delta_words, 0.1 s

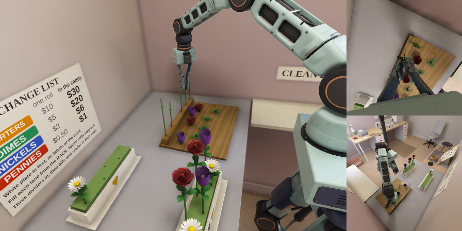R 24 449 977, -2 100 6, 95 0 31, 10. Base. Camera 615, -4 54 84, 100 8 0

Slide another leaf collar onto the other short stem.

R down 4 close 10 B500500500
